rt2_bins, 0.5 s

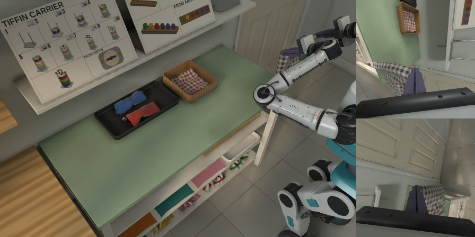R 490 -227 1090, 81 -14 -57, -59 -7 -81, 2. L 490 31 1092, 81 -14 -57, 58 7 81, 2. Base. Camera -160 1140 1942, 54 -41 -74, -60 -80 0

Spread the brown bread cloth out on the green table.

0 125 134 127 130 131 130 253 124 134 127 130 131 130 255 128 128 128
